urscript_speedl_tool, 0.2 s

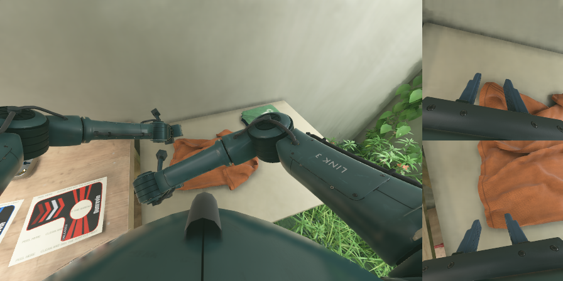R -143 534 283, 1 85 53, 98 -13 17, 46. L -174 530 519, 0 73 68, 98 -14 15, 44. Base. Head -2 48. Camera 599, 0 74 67, 100 0 0

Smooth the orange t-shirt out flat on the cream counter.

speedl(in_tool([-0.005, -0.007, 0.004, 0.00, 0.00, 0.00]), a=5) # right
rq_move(147) # right
speedl(in_tool([-0.004, -0.003, 0.005, 0.00, 0.00, 0.00]), a=5) # left
rq_move(152) # left
set_base([0.000, 0.000, 0.00])
set_head([0.00, 0.00])
